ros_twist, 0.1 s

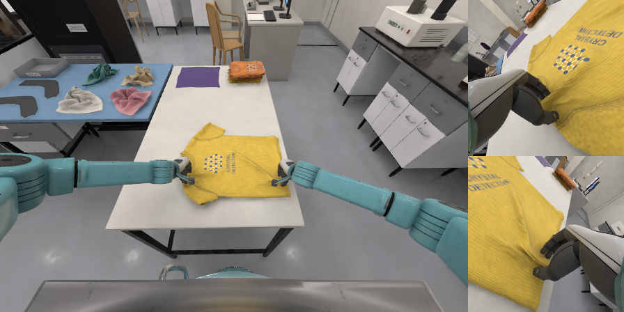R 491 -200 816, 0 0 -100, 100 -3 0, 32, tips 15 20 125, 21 67 125, 4 67 125. L 503 199 816, 1 -1 -100, -100 3 -1, 33, tips 15 -20 124, 21 -68 125, 4 -68 125. Base. Head 0 52. Camera 114 0 1447, 62 0 -79, 0 -100 0

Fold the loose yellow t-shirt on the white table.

right_twist: {linear: {x: 0.000, y: 0.000, z: 0.000}, angular: {x: 0.00, y: 0.00, z: 0.00}}
right_gripper: {position: 0.022}
right_thumb: {thumb_x: -0.001, thumb_y: 0.009, thumb_z: 0.000}
right_index: {index_x: 0.000, index_y: -0.014, index_z: 0.000}
right_middle: {middle_x: 0.000, middle_y: -0.031, middle_z: -0.001}
left_twist: {linear: {x: 0.000, y: 0.000, z: 0.000}, angular: {x: 0.00, y: 0.00, z: 0.00}}
left_gripper: {position: 0.026}
left_thumb: {thumb_x: 0.000, thumb_y: 0.000, thumb_z: 0.000}
left_index: {index_x: 0.000, index_y: 0.014, index_z: 0.000}
left_middle: {middle_x: 0.000, middle_y: 0.012, middle_z: 0.010}
cmd_vel: {linear: {x: 0.000, y: 0.000}, angular: {z: 0.00}}
head: {pan: 0.00, tilt: 0.00}
